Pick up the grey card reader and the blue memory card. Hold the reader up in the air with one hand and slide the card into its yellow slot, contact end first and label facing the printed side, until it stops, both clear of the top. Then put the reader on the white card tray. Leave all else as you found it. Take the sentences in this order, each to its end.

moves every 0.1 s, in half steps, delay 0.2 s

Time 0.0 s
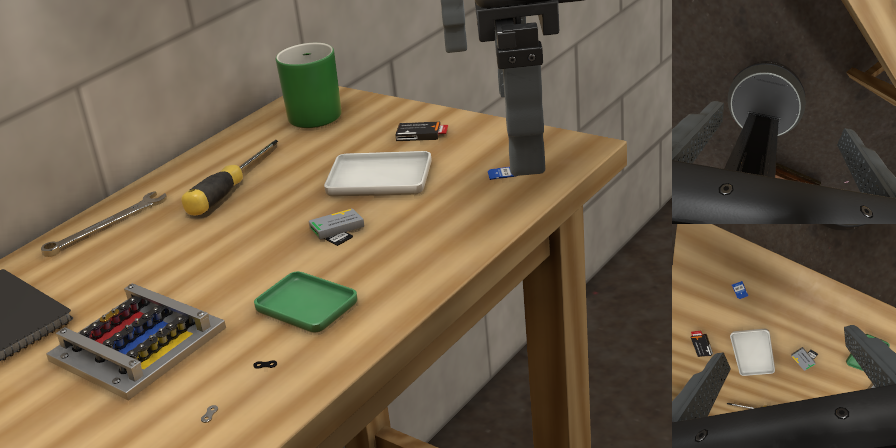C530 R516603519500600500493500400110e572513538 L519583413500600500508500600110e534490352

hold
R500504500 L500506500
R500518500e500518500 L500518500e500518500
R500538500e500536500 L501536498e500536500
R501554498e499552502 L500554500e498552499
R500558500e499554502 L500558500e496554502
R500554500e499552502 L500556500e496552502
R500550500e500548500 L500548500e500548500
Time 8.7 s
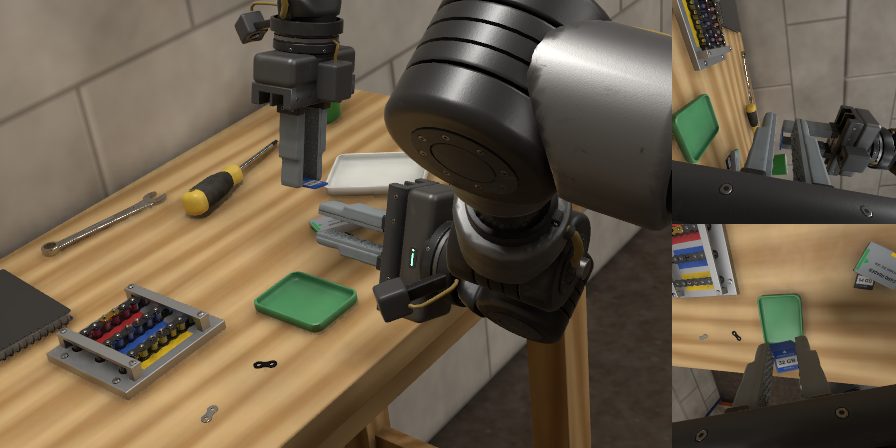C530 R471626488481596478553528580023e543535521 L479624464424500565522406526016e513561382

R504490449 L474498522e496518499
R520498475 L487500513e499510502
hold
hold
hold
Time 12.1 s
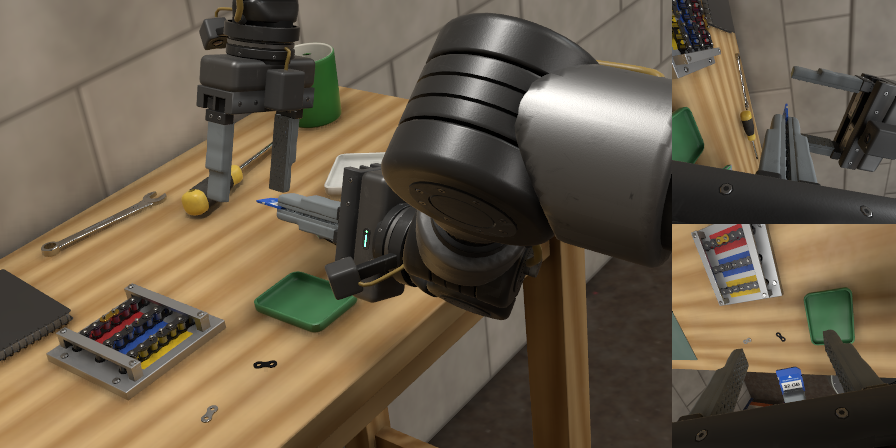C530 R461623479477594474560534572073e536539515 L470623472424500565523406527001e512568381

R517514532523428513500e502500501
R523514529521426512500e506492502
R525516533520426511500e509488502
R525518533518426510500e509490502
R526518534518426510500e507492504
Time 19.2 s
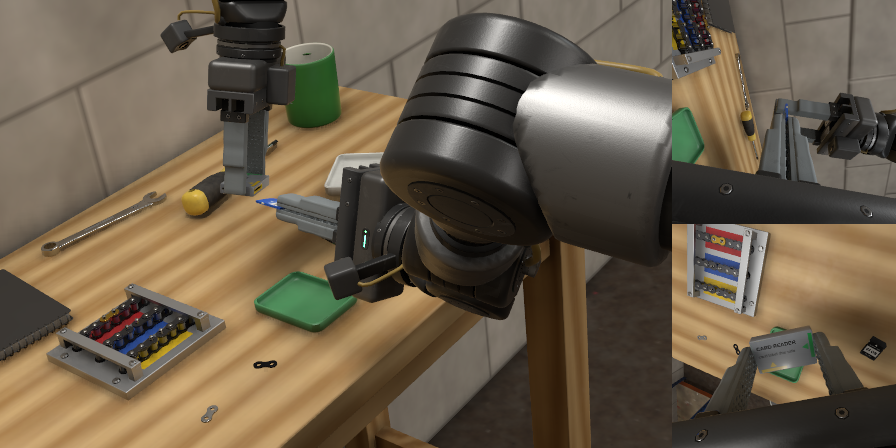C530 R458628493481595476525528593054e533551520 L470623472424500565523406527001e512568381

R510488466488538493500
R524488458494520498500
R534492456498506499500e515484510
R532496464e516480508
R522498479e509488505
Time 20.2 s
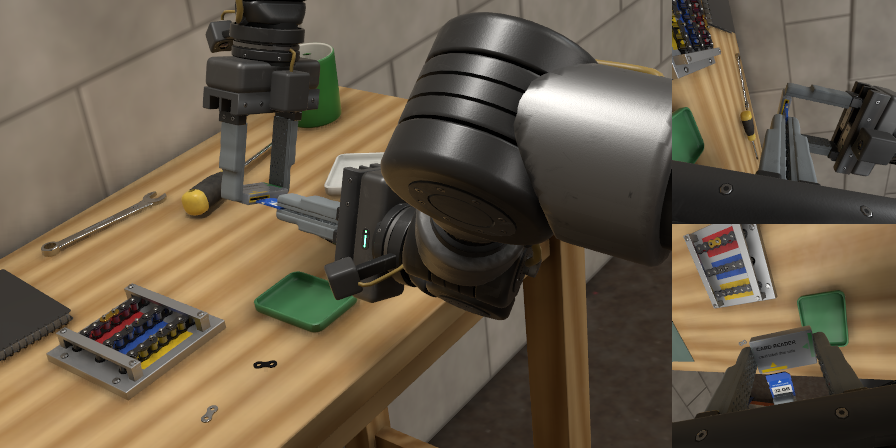C530 R463625482478594473560535572054e536549523 L470623472424500565523406527001e512568382

L496498502
L493500505
L493500505
L493502505
L493500505
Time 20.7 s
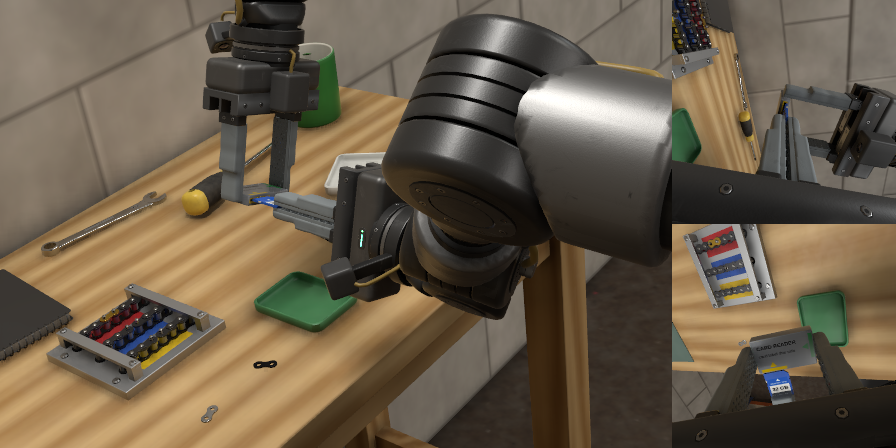C530 R463625482478594473560535572054e536549523 L469623472424499565522406526001e512568382

L492500506e497510497
L491498508e497510497
L491498508e497510497
L491498508e498506499
L491498508e497510497
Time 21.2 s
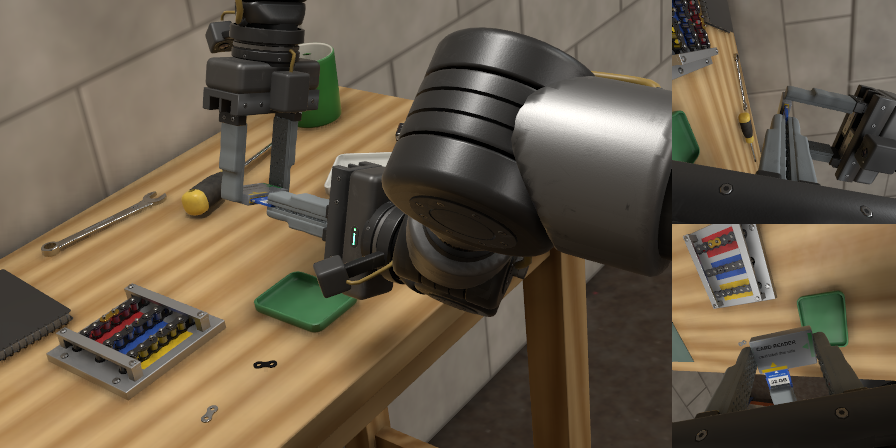C530 R462625482478594473560534572054e536549523 L468623474424500565522406526001e512570382

L491500508
L491500508
R501500498 L490500510
L490498510
L490498510
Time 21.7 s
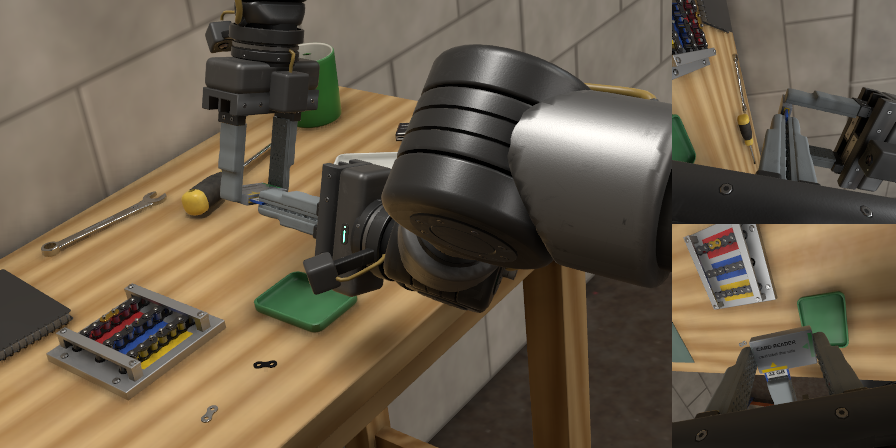C530 R462625482478594474561535572054e536549523 L466623476424500565522406526001e511572382

L493498505e495510493
L497498500e497504495
L500498497
L503498497500500500500
hold
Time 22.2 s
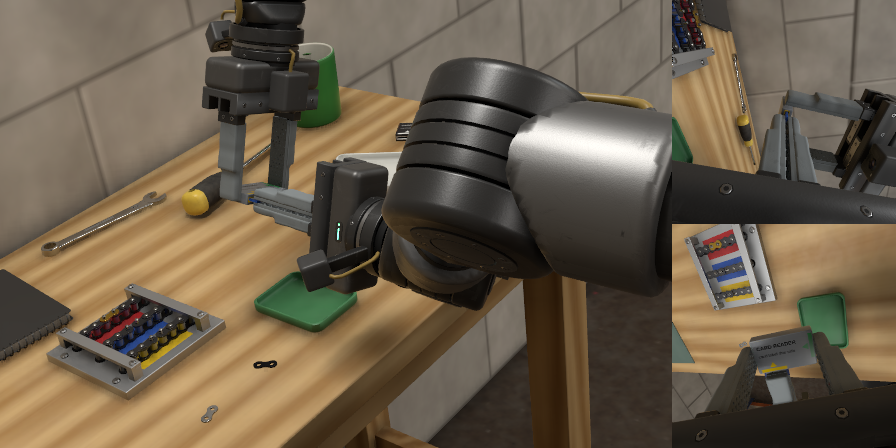C530 R462625482478594474561535572054e536549523 L464623477424500565522406526001e511574382

L501500498
hold
hold
L500498500500500500519
hold
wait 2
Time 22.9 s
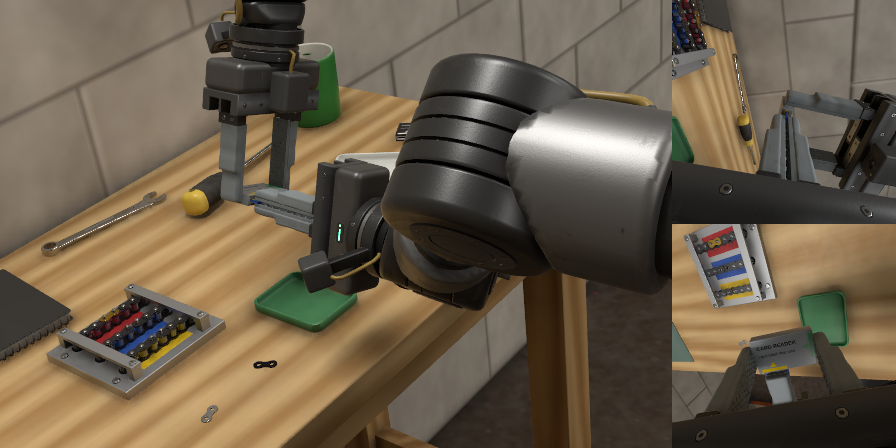C530 R462625481478594473560535572054e536549523 L465623476424500565522406526001e511573381

hold
hold
R492500506 L509500492
R479500519 L525500479
R480504546501506496500 L543500463
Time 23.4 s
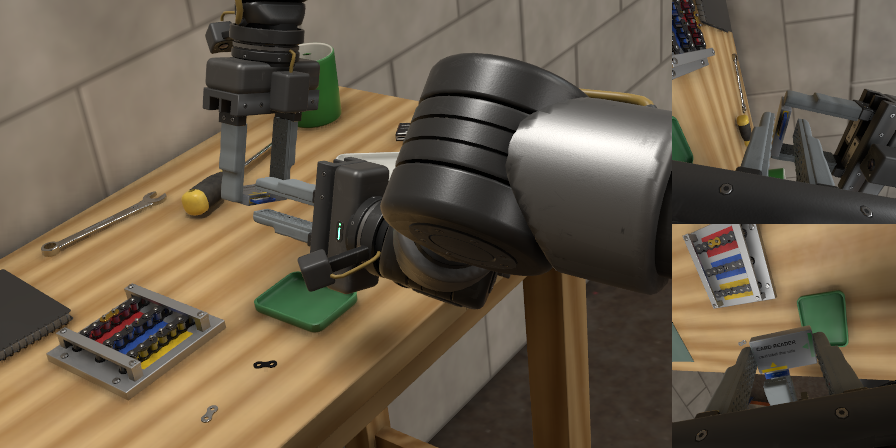C530 R462625482478594473560534572054e536549523 L465623476424500565522406526020e511573381

R500512575504516493500 L560500449
R530522602506526487500 L562500447
R552526616508532484500 L553498455
R566528624509534479500 L536498472
R569530621509534479500 L517500486
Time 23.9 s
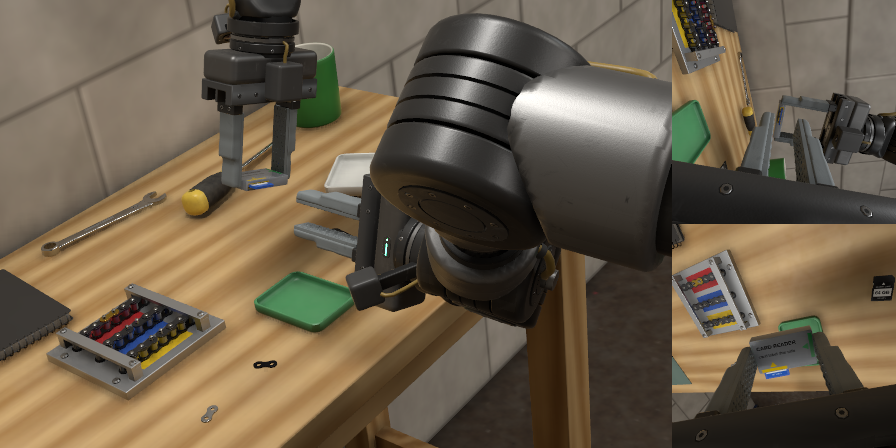C530 R463628497481596478570529565054e536550524 L476623467424500565522406526020e511567379

R569530621511534480500
R569532621512536482500 L498500499
R570532623514538483500
R569532621515538481500e523498516
R563538609516534484500e515502513
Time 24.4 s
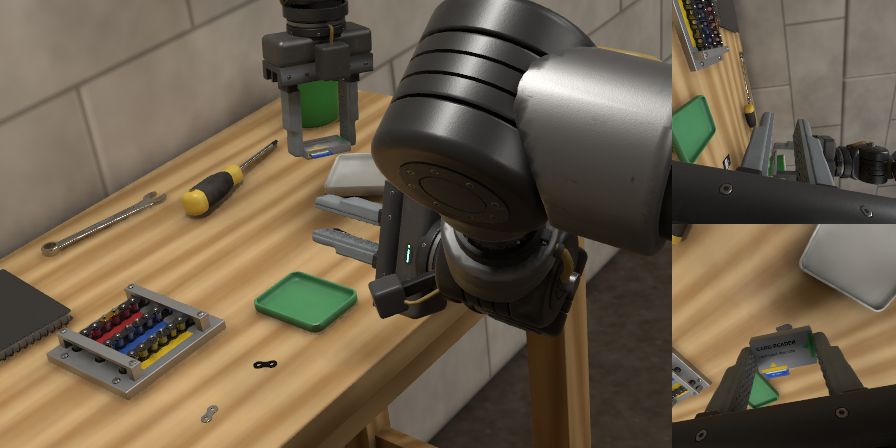C530 R477634523490599488587514547054e545551532 L479623464424500565522406526020e511564379

R551546589512526489500
R534552559508516494500
R516552531
R505538509
R501520498
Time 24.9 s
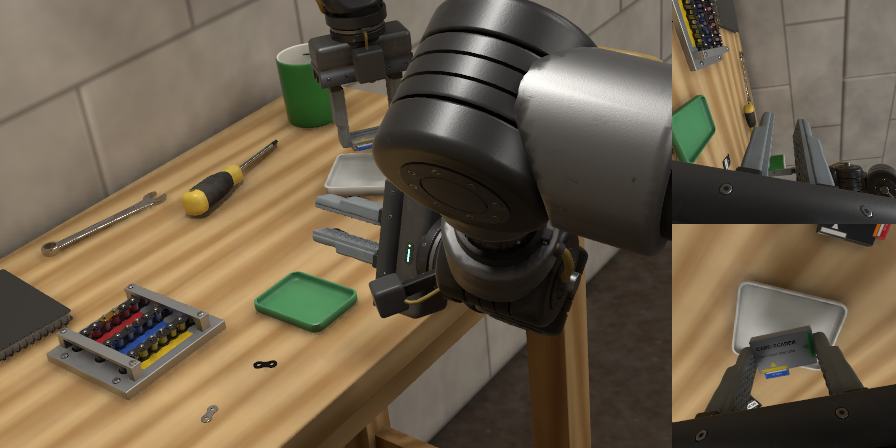C530 R490644546499600498597501525054e549554537 L479623464424500565522406526020e511564379

R500504497
hold
hold
R498512499
R497524497
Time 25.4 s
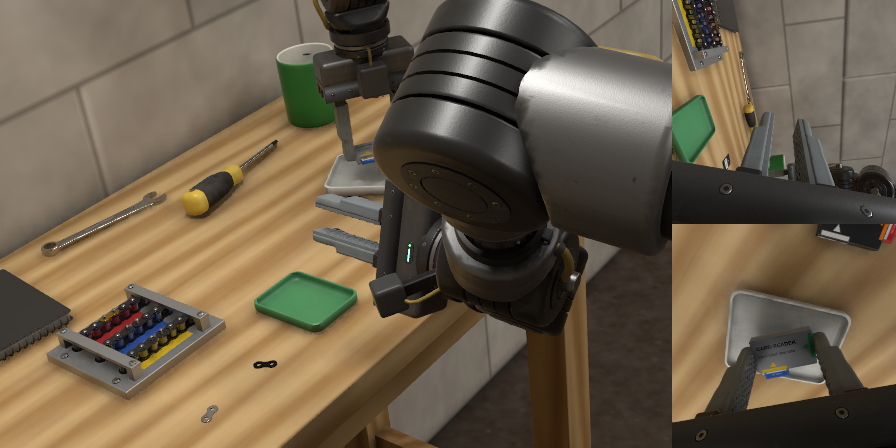C530 R491649547500600499597500524054e549556537 L479623464424500565522406526020e511564379

R498532499e488508495
R498528499e489504494
R500520500
R501514498
hold
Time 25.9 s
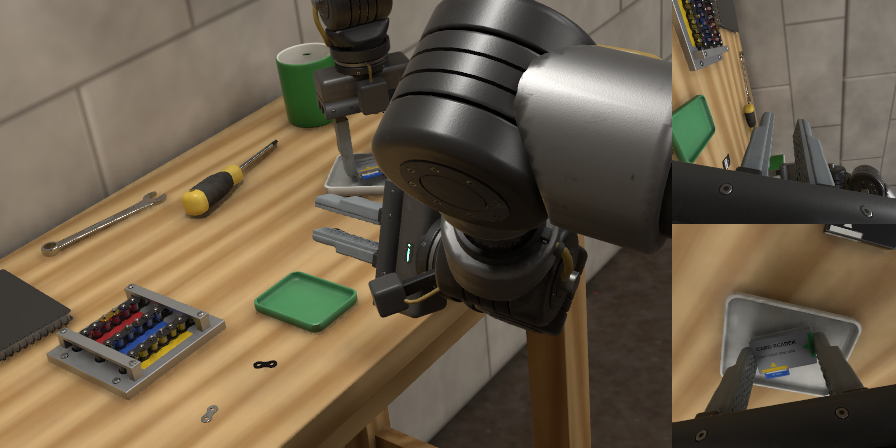C530 R490654547500600499597500524054e547558536 L479623464424500565522406526020e511564379

R501502498500500500510
hold
hold
hold
R500500500
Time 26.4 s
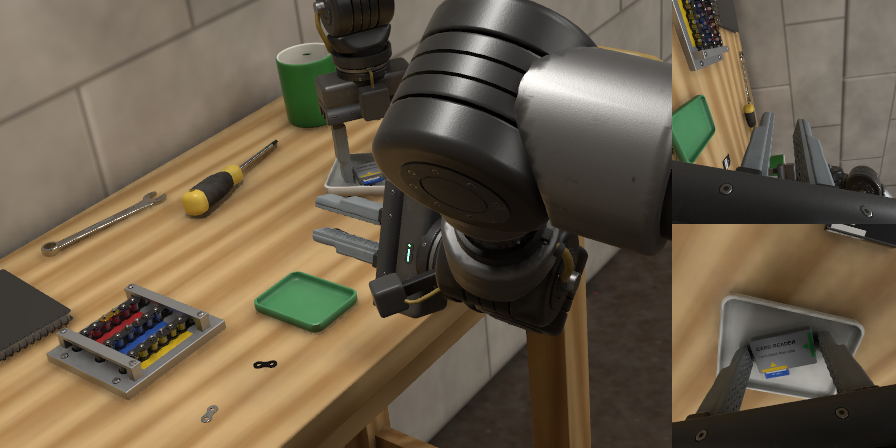C530 R491656547500600499597500524064e547558536 L479623464424500565522406526020e511564379

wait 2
R500476500
R500450500
R498416499
R501402498
R501408498
R501432498
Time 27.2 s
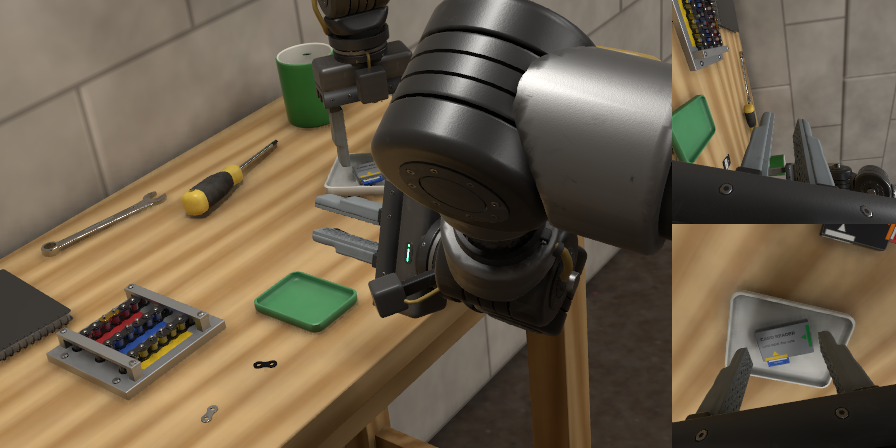C530 R491648547500600499597501524064e548554536 L479623464424500565522406526020e511564379

R500464500
hold
hold
hold
hold
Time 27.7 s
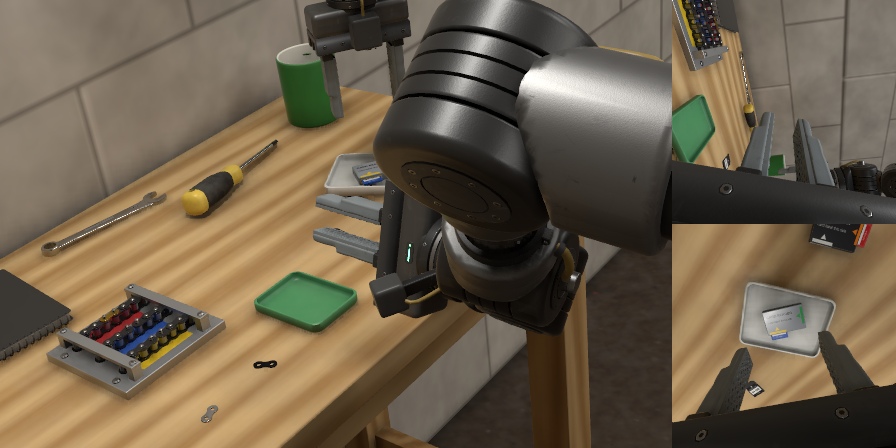C530 R491634547500600499597501524064e550546534 L479623464424500565522406526020e511564379

hold
hold
hold
hold
hold
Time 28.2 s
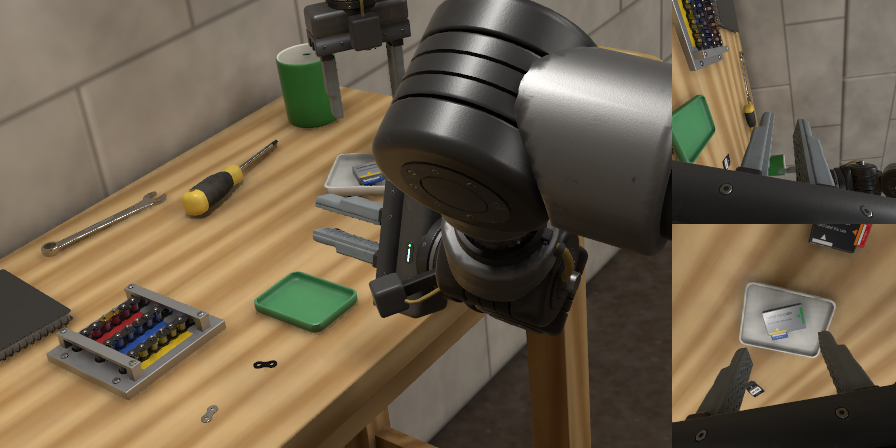C530 R491634547500600499597500524064e550546534 L479623464424500565522406526020e511564379

hold
hold
hold
hold
hold
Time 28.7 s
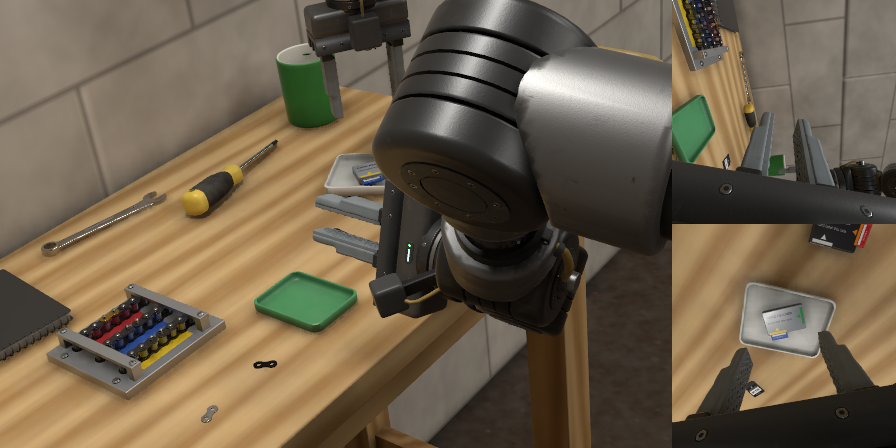C530 R491634547500600499597500524064e550546534 L479623464424500565522406526020e511564379

hold
hold
hold
hold
hold
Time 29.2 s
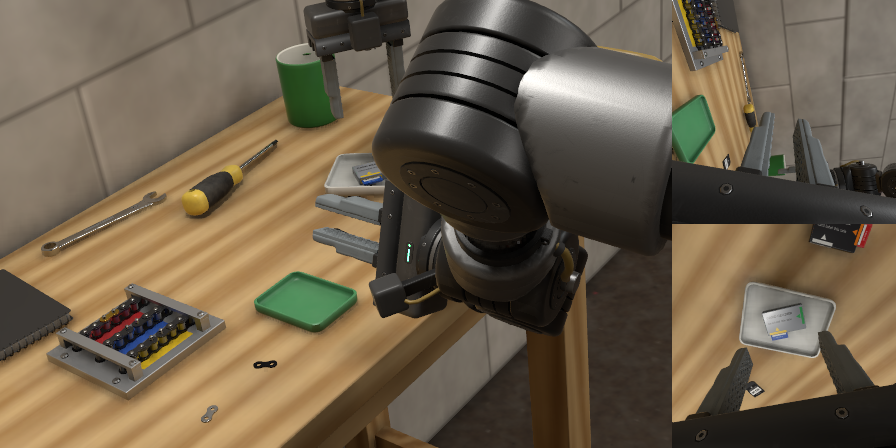C530 R491634547500600499597500524064e550546534 L479623464424500565522406526020e511564379

done
